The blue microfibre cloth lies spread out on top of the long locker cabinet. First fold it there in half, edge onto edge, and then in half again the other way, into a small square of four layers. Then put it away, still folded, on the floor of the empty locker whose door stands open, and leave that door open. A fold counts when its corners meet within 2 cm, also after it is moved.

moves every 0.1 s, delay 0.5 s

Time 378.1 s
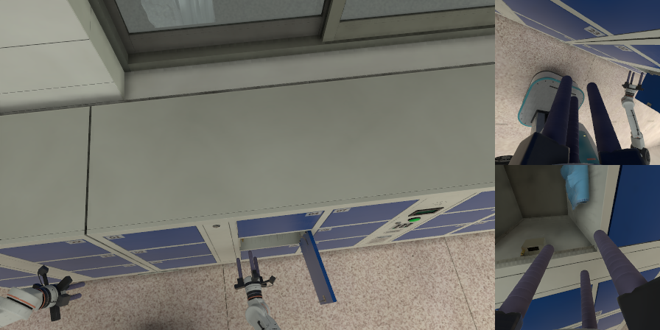C568 R496933314483524595573569495075e545865180 L348853273526594523570466562030e249832224

R506499520508500487496
R503499524506500487500
R502499526505500488500
R501500524505501489500
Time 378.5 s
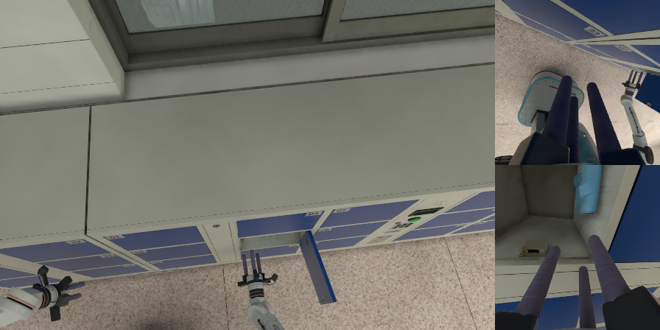C568 R500933318486516598583556503050e545863186 L348853273526594523570466562030e249832224

R500500520504501491500e493501525 Le500500501
R500499511502500495500
R500499502501500498497
hold
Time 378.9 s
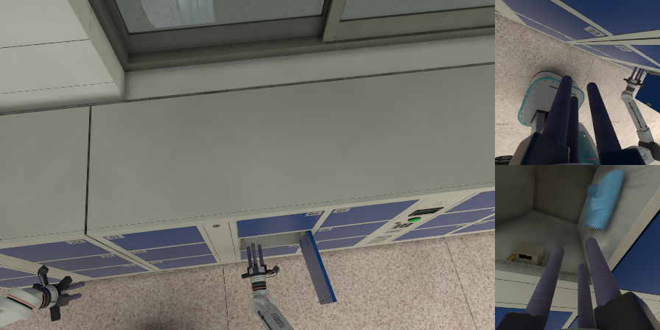C568 R502934328487507599592538509043e543860201 L348853273525594523570466562030e249832224

R500499499
hold
hold
hold
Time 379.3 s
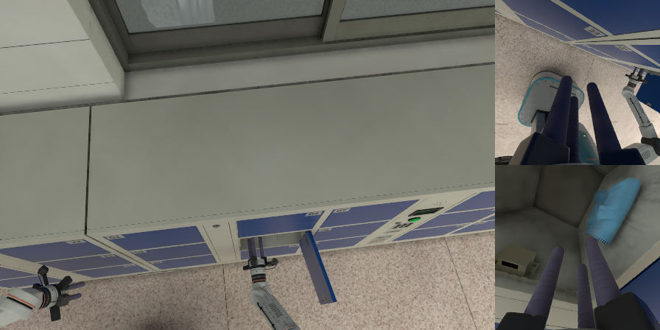C568 R503934335488504599596527511043e540859212 L348853273525594523570466562030e249832224

hold
hold
R501499500
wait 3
R502495499497501507500
R505492498495501513500
